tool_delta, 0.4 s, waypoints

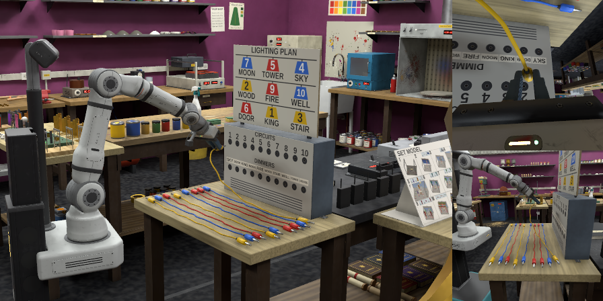R -38 506 2353, 46 69 55, -79 5 61, 17. Base. Camera 1587, 0 22 98, 100 0 0

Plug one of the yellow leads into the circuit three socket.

R481453504515501522491 B500500500
